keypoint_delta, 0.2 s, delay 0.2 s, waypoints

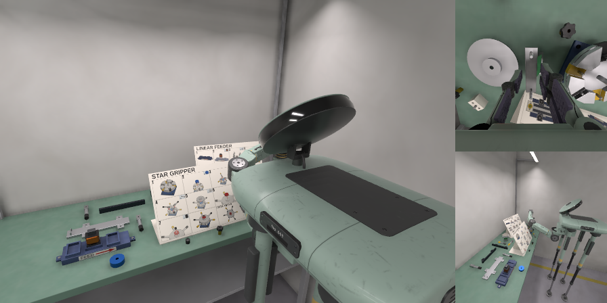R 311 622 1274, 0 100 0, -74 0 -67, 34. Base. Camera 1580, 1 33 94, 100 -3 0

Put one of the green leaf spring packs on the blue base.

R499516499499500499506501505 B501501500
